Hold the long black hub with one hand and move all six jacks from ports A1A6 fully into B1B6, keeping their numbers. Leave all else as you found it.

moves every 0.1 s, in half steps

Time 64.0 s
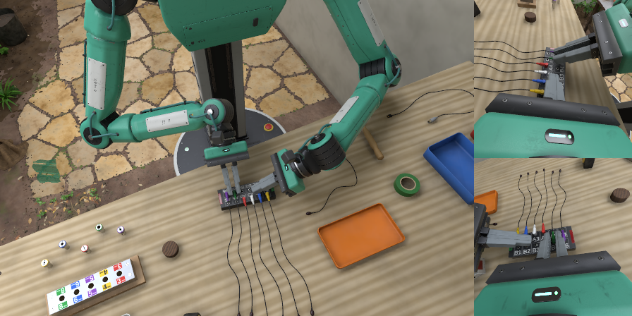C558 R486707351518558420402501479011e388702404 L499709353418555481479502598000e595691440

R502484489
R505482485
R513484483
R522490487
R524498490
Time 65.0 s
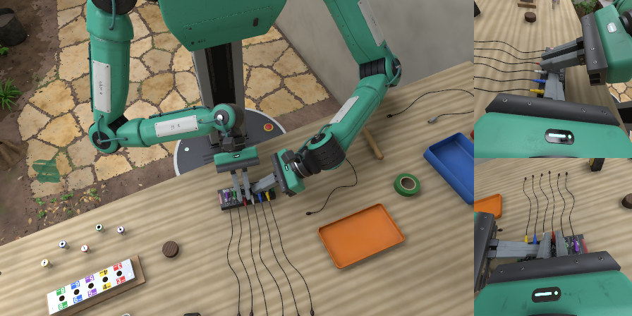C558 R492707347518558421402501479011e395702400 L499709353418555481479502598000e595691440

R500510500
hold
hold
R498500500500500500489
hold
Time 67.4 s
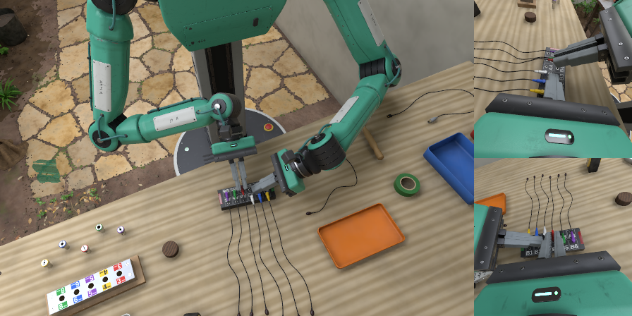C558 R491704353518557420402501479007e394703402 L499709353418555481479502598000e595691440

hold
R498502500
hold
hold
R500504500
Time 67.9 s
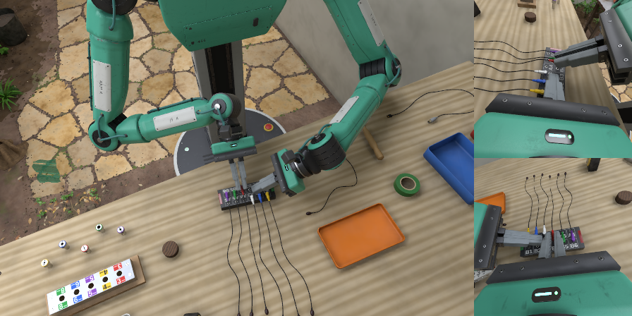C558 R491704353518557420402501479007e394703403 L499709353418555481479502598000e595691440

R500508500
R500512500
R500514500
hold
R500508500
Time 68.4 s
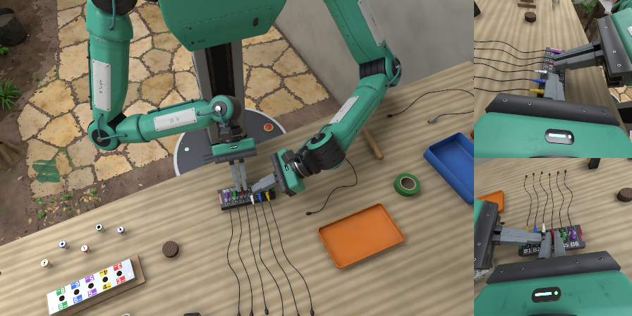C558 R491707353518557420402501479007e393703404 L499709353418555481479502598000e595691440

hold
hold
R500510500
R500516500502500500500
R500520500
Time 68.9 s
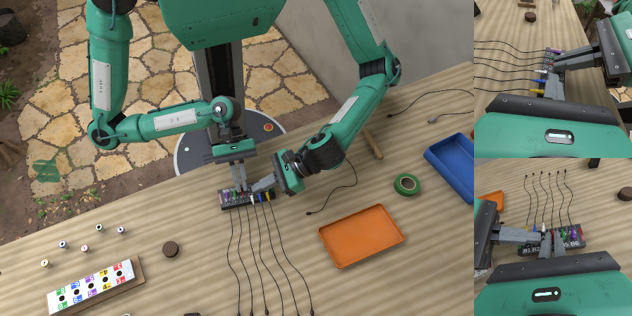C558 R491707353518557420402501479007e393703404 L499709353418555481479502598000e595691440

R500524500e498504511
hold
R500512500
R500506500
R500498500
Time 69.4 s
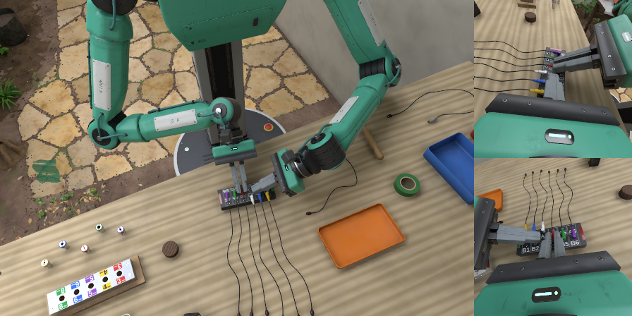C558 R491708353518557420402501479007e393704405 L499709353418554481479502598000e595691440

R500496500
R500496500500500500500
hold
hold
R500500500500500500500
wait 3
R500500500500500500510
R500500500500500500505
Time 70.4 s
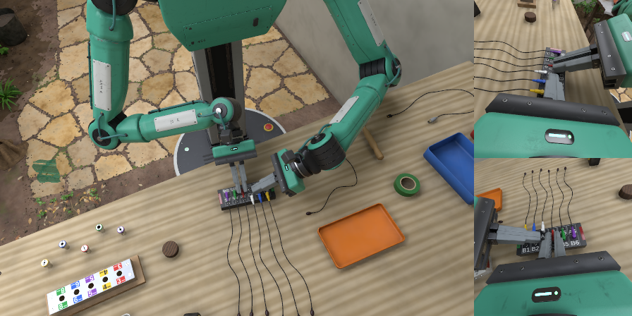C558 R491708353518558420402501479010e393704405 L499709353418555481479502598000e595691440

hold
R498500500
R498496498 L499524504
R501486494 L499510506
R504480489 L501498506
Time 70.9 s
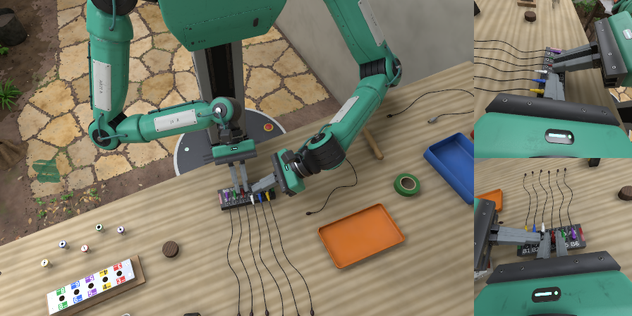C558 R491707352518558420402501479012e393704404 L499709353419556482479502598000e595690440

R505478487 L506492507
R510482488 L510490508
R518488490 L516494507
R523496491 L515504505
R523504493 L509516504
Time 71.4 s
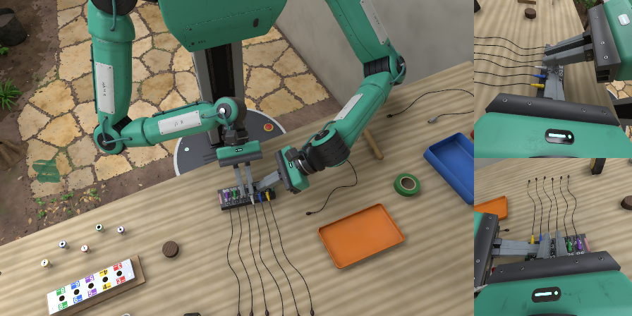C558 R495703348518558420402501479012e399703400 L502708355420557482479501598000e597689441

R518510496 L502522502
R507516496 L500524502
R502520498 L498528502
R500520498 L500530502
R500514498
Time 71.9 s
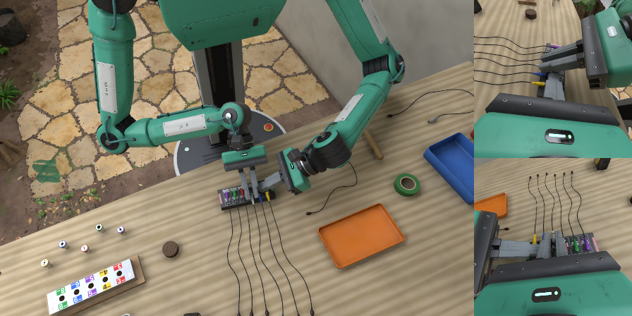C558 R497708348518558420402501479012e400704401 L502709354419555481479502598000e597690442

hold
L499530504
R498500500500500500489
hold
hold
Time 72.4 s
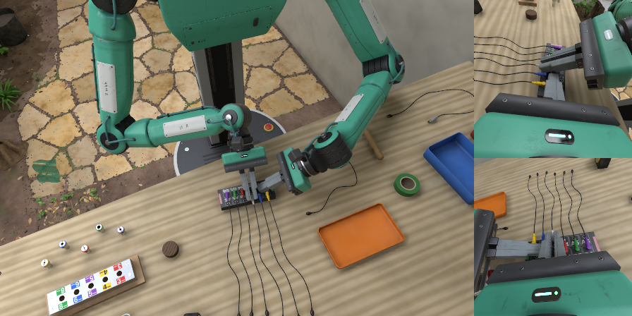C558 R498708348518557420402501479007e400704401 L503709354418555481479502598000e597690442

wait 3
R498494500
R498488500
R498480500
R498474500
R498476500
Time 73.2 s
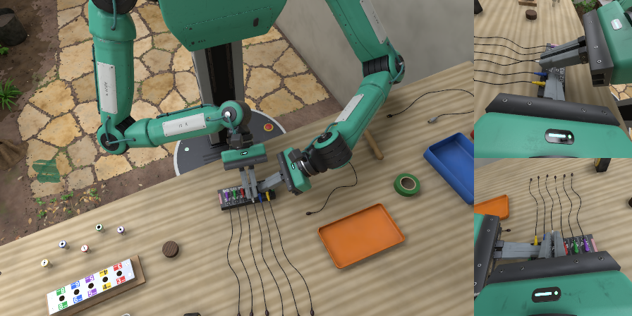C558 R497705348518558420402501479007e400704400 L503709354418555481479502598000e597690442

R498484500
R499492504
R498496511
R496500519
R495502524
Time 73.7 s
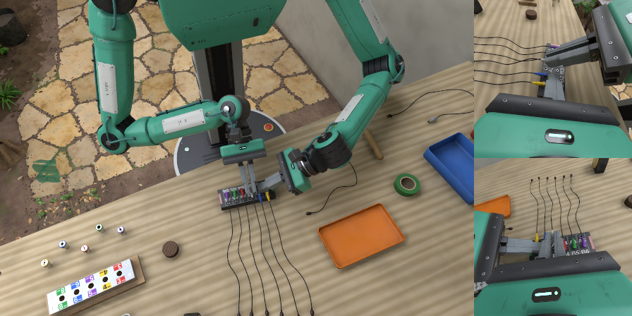C558 R497703351518558420402501479007e400704400 L503709354418554481479502598000e597690442

R494502520
R497504515
R498504511
R499504504
hold
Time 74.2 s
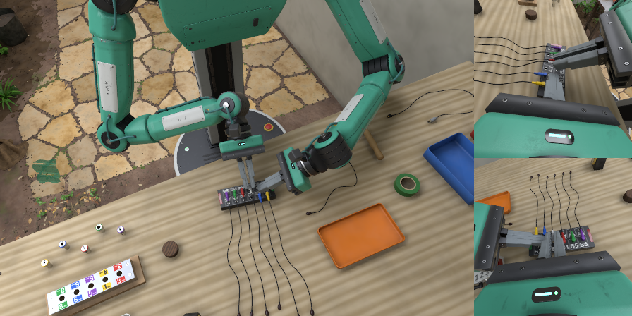C558 R496704354518558420402501479007e400705403 L503709354418555481479502598000e597690442

hold
hold
R498504500
R498508500
R500512500
R500514500
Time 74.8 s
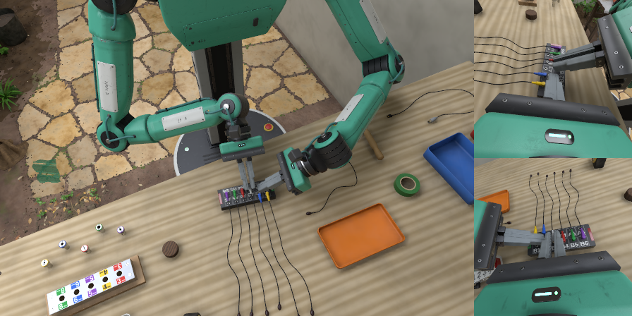C558 R496706354518557420402501479007e399705403 L503709354418555481479502598000e597690442

hold
hold
hold
hold
R500510500502500500500
R500516500
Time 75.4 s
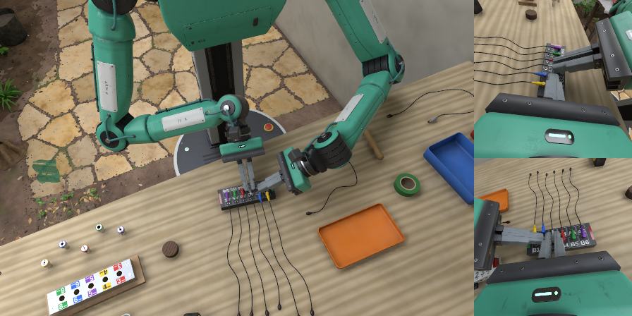C558 R496707354518557420402501479007e399705403 L503709354418555481479502598000e597690442

R500520500502498502500
R500524500
R498518500504500501500
R498512500
R498506500502500502500
R498498500
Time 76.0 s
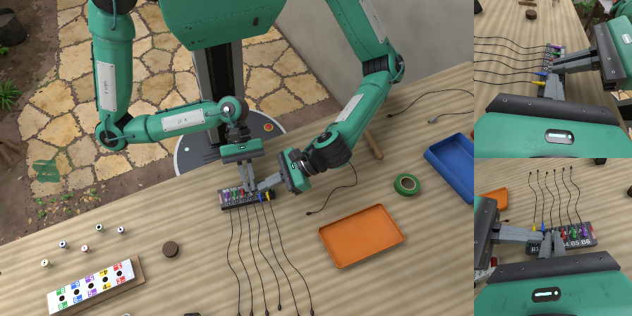C558 R496708354518557420402501479007e398705404 L503709354418554481479502598000e597690442

R498496500
hold
hold
R498500500
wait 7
R500500500500500500510
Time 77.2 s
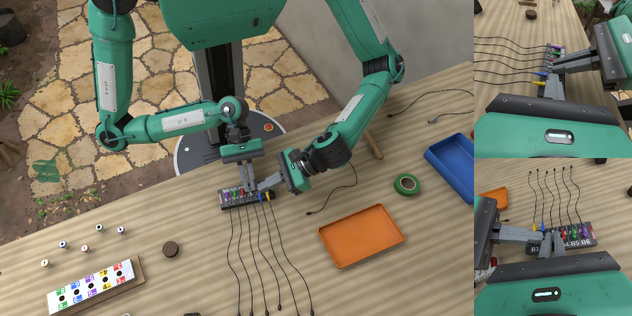C558 R496708354518558420402501478007e398705404 L503709354418555481479502598000e597690442

R500500500500500500505
hold
hold
R500498498 L499526504
R499488494 L499512504
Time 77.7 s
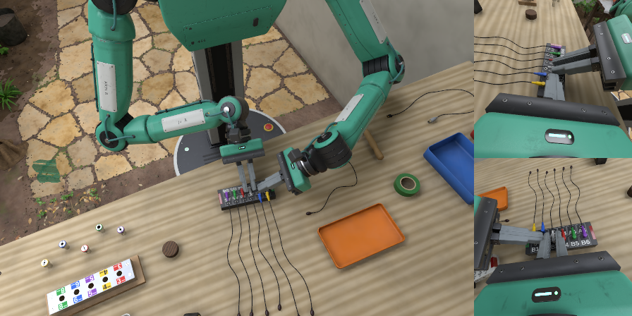C558 R496708354518558421402501478012e398705403 L503709354419555482479502598000e597690442

R500480490502500502500 L501500504
R503478487 L505494505
R510480488 L512490506
R516486490 L520494508
R523494493 L522502507
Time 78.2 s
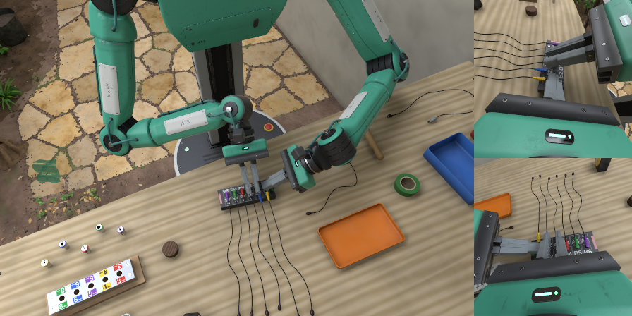C558 R499704350518559421402500478012e402704400 L506708355420557482479501598000e600688443

R525502492 L513512505
R520508496 L504522501
R510516498 L500526502
R502520498500500498500 L499534504
R498520498 L499536504
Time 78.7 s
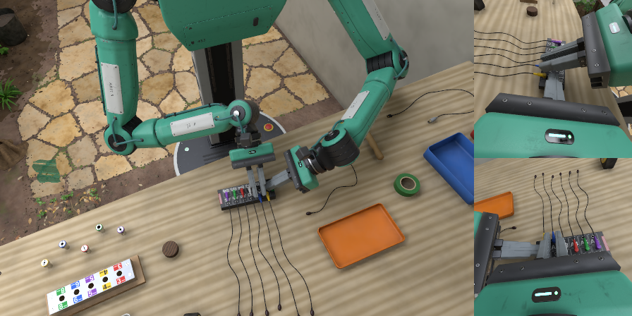C558 R502707349518559421402501479012e405704400 L507709355419555481479502598000e600688445

R500516498
hold
hold
R498500500500500500489 L499536504
hold
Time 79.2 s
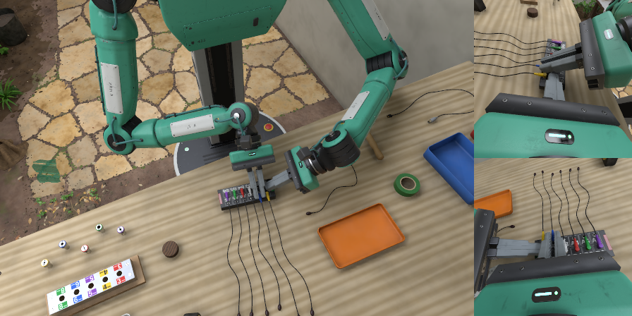C558 R503708349518558421402501478007e405705400 L507709355418554481479502598000e600689445

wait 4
R498494500
R498488500498500500500
R498480500
R498474500
R498476500
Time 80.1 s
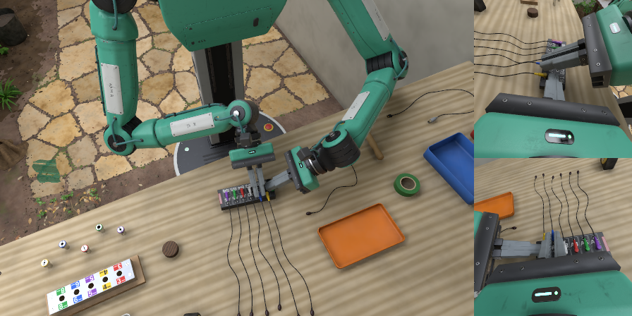C558 R502705349518558420402501478007e405704399 L507709355418554481479502598000e600689445

R498486500
R499492504
R498496511
R496500517
R493502522
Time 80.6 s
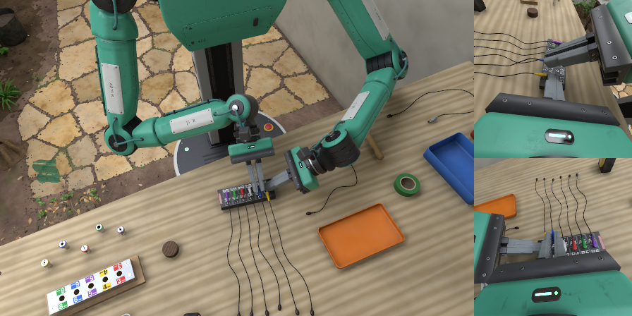C558 R502703351518558420402501478007e406705400 L507709355418554481479502598000e600689445

R494504520
R497504515
R498504509
R497504505
R498502502
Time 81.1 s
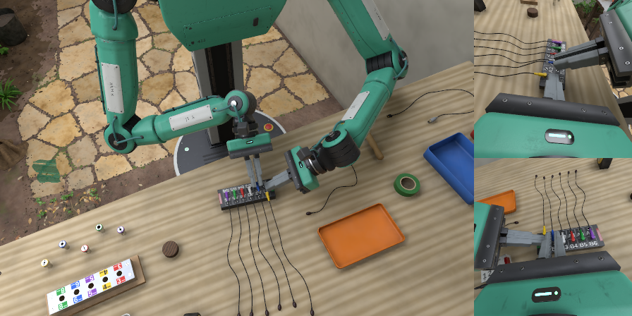C558 R501704355518558420402501478007e404705402 L507709355418554481479502598000e600689445

hold
hold
hold
R500504500
R500510500
R500514500
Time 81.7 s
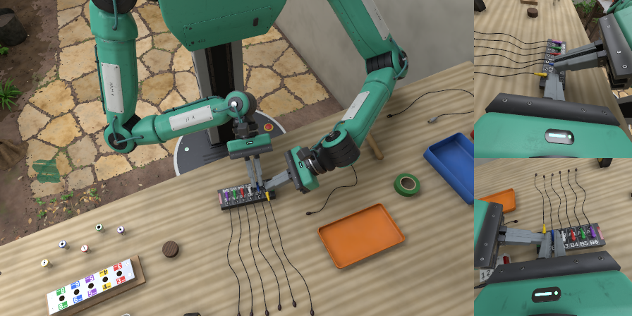C558 R501706355518558420402501479007e404705402 L507709355418554481479502598000e600689445

R500514500502500500500
hold
R500508500
hold
hold
R500510500
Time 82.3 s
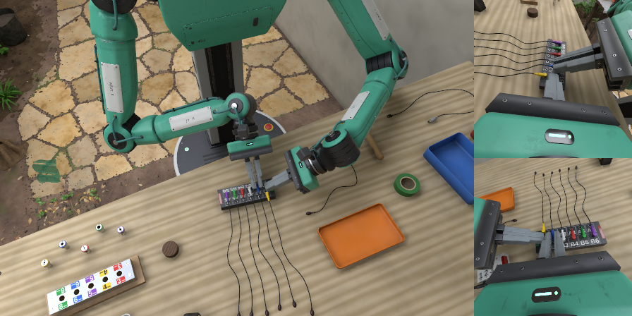C558 R501707355518558420402501479007e404705403 L507709355418554481479502598000e600689445

R500516500
R500522500
R500524500
hold
hold
R498506500
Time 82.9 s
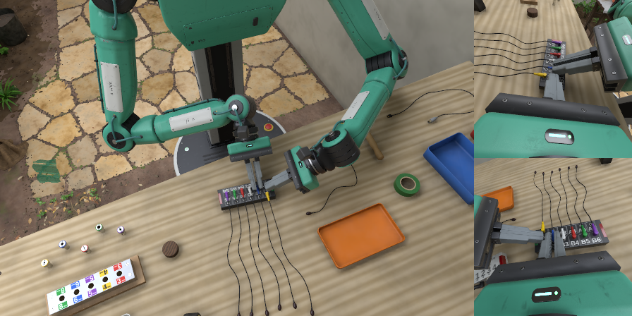C558 R501708355518557420402501479007e403706403 L507709355418554481479502598000e600689445

R498498500
hold
hold
hold
R498500500
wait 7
R500500500500500500510
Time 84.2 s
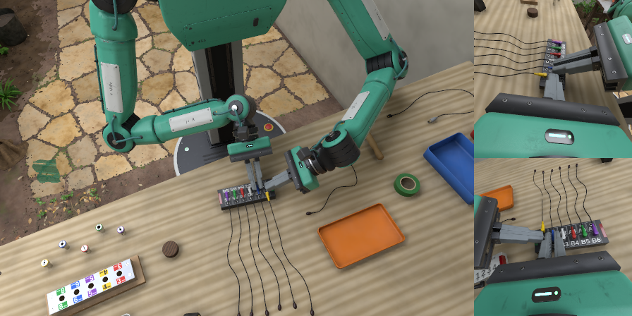C558 R501709355518558421402501478007e403705403 L507709355418554481479502598000e600689445

R500500500500500500505
hold
R498500498
R500498498 L499532504
R501490494 L501514504
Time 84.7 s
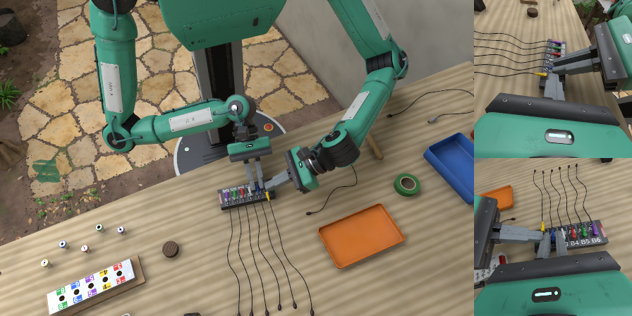C558 R501708355518558421402501478012e403705403 L507709355418554481479502598000e600689445

R502482491502500502500 L503496503505500493500
R502478489 L509488502
R504478489 L515482503
R508484488 L522488507
R516492488 L525496509500500500540
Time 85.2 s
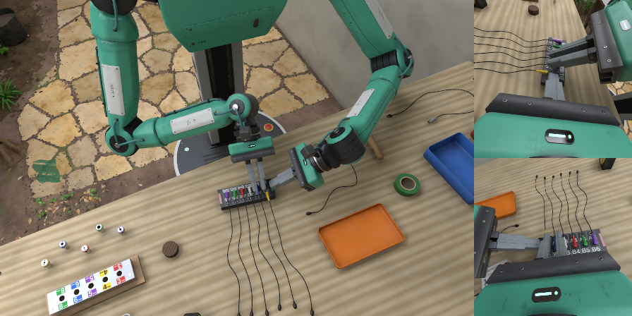C558 R503703352518559421402501478012e406705399 L511707356420557482479501598000e603686445

R521498491 L520504506500500500540
R522500497 L511508504500500500540
R516502498 L505510503500500500540
R508502500 L502510502500500500526
L498510500
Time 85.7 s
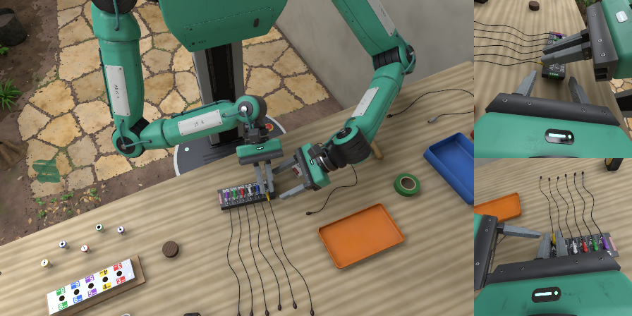C558 R508704350518559421402500478012e411705398 L515709357420557482479500598068e604686447

L496508501
hold
hold
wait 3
R497502503 L496500501
hold
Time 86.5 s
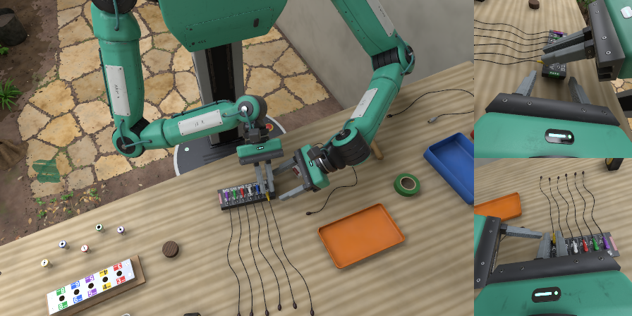C558 R507704350518559421402501478012e411705398 L514710357420557482479500598068e604686447

hold
L498500500
R498500502498502498500 L492508500
L485516499
R498500500 L477514497
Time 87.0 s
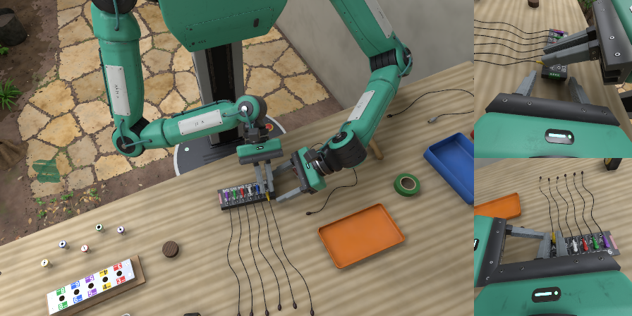C558 R507704351517558421402501479012e411705399 L512712356420557482479501598068e603687447

L474508496
R498502498 L479504497
L485502499500500498460
R500504500 L492498502500500498460
R500506502 L496498501500500500460
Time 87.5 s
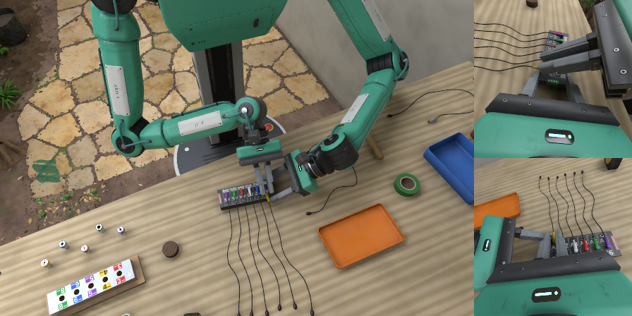C558 R507705350517558421402501479012e411705399 L508713355420557483479501598054e600689445

R498506502 L500502500500500498490
R498508502 L500506500501500496490
R498510500 L500510502503498493490
R498510500 L500512502502498491500
R498508500 L500514502
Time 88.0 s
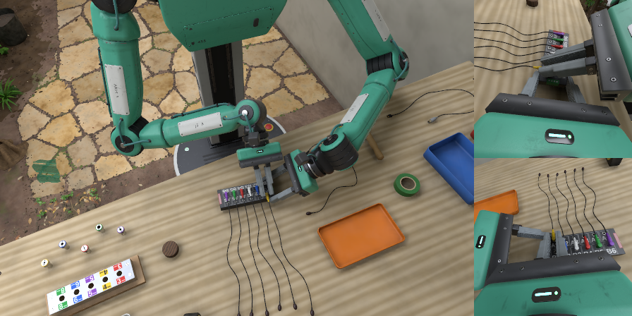C558 R507708350517558420402501479012e410705400 L508714355421558483479501598054e600688444

R498508500
hold
hold
R500500500498500500489
hold
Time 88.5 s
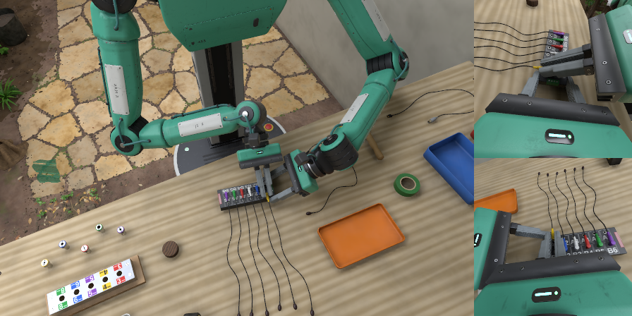C558 R507709350517557420402501479007e410705400 L508714355421558483479501598054e600688444

hold
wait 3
R500498502502500500510
R500498502502500500505
hold
hold
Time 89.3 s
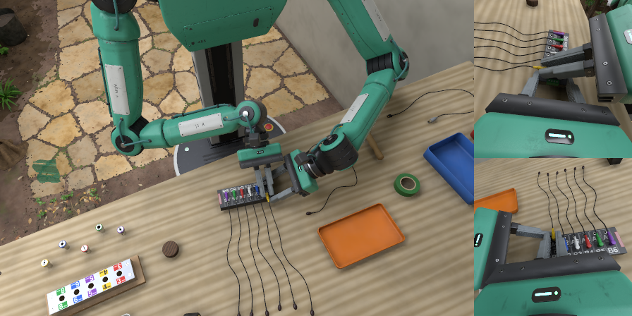C558 R507709350517558420402501479012e410705400 L508714355421558483479501598054e600688444

R498498498
R497498497500502500500
R497498495
hold
R500498500
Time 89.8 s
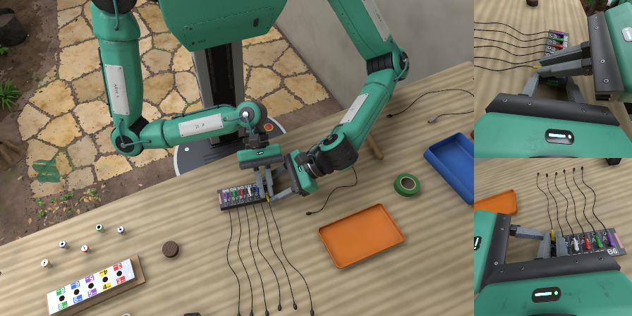C558 R507709349516558420402501480012e410705400 L508714355421558483479501598054e600688444

R500498500500500498489
hold
hold
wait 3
R498494502
R497488503498500500500
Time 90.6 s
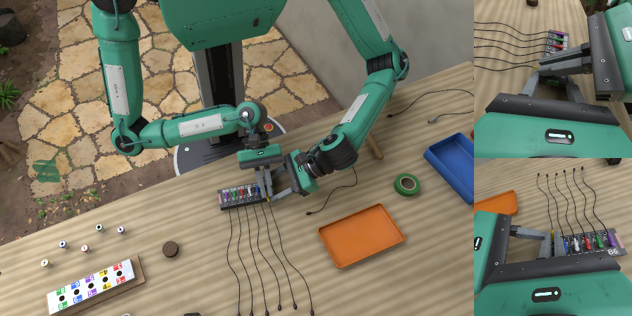C558 R507708349517558420402501480007e410705400 L508714355421558483479501598054e600688444

R497480503
R497474503
R498476502
R498484502
R497490505
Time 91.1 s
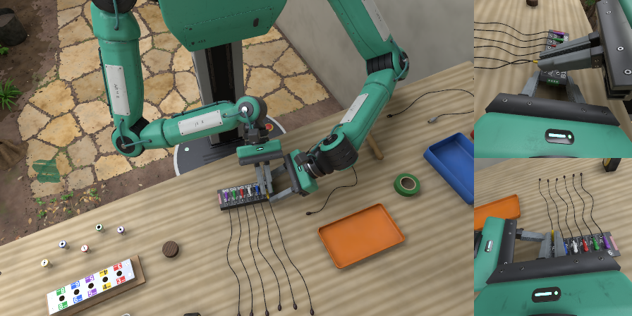C558 R507704350517557420402501480007e411705398 L508714355421558483479501598054e600688444

R496496511
R496500519
R495500524
R495502522
R495504515
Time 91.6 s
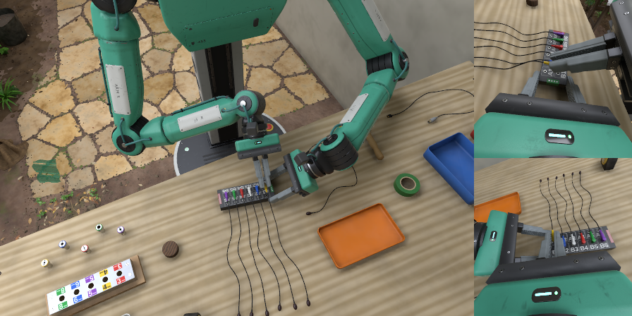C558 R506704354517557420402501480007e410706400 L508714355421558483479501598054e600688444

R496504511
R497504507
hold
hold
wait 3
R500498498
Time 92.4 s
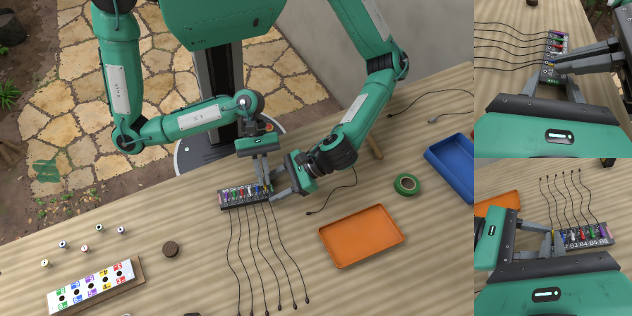C558 R506705356517557420402501480007e410706401 L508714355421558483479501598054e600688444

hold
R500498500
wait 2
R498504500502500500500
R498508500504500501500
R498512500
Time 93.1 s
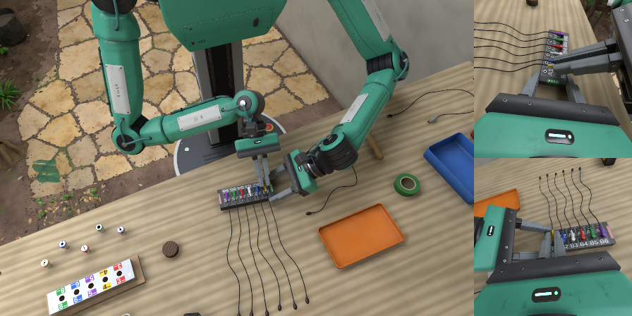C558 R506705356517559421402501480007e410706401 L508714355421558483479501598054e600688444

R500514500
hold
hold
R498502500
hold
R500504500
